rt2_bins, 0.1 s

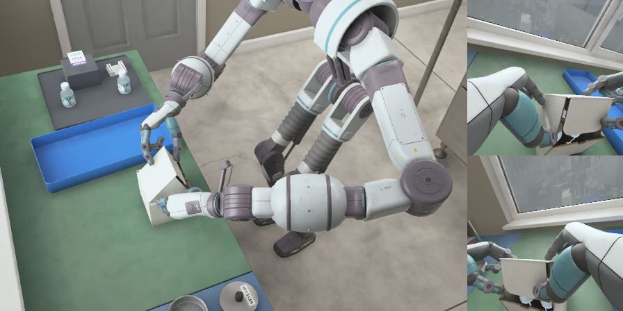R 655 130 160, 17 70 -70, 99 -12 12, 35, tips 22 19 153, 21 96 154, 8 54 92. L 673 255 122, -8 -74 -66, -100 8 3, 39, tips 21 -17 153, 21 -98 155, 9 -54 92. Base. Camera 1002 1073 1234, -36 -58 -73, -87 48 5

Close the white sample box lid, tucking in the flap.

0 128 128 125 128 128 128 222 128 130 128 128 126 128 128 128 128 128 128 128 128 128 128 172 128 128 128 128 128 128 128 128 128 128 128 128
